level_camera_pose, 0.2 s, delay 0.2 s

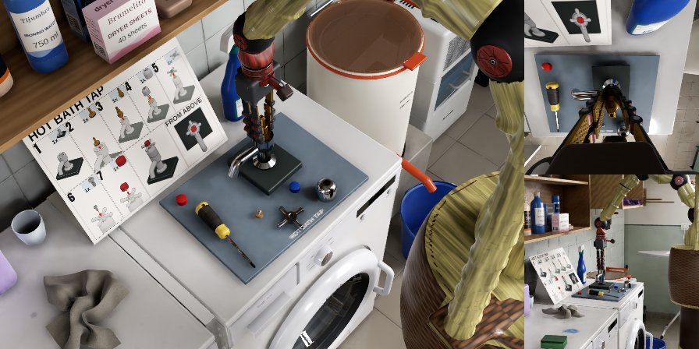R -52 1143 1003, 1 100 -1, 69 0 73, 32. Camera 1296, -4 79 61, 100 5 0
R487786501501600499569500573032

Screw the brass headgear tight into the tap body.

R487786501501600499571500570060
